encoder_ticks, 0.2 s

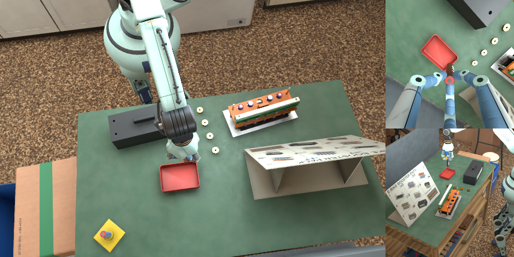R joints 14 37 79 2 60 -96, 568 -134 198, 0 1 -100, 14 99 1, 16, tips 0 -15 147, 13 8 146, -15 9 146. Torso joints 321. Base. Camera 850 -241 1097, -35 18 -92, 51 86 -3
2202,2465,2949,2066,2736,951,16,0,-15,147,13,8,146,-15,9,146,321,0,0,2048

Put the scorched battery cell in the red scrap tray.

2234,2517,2917,2063,2714,971,2,0,-7,144,4,3,142,-5,2,141,321,0,0,2048
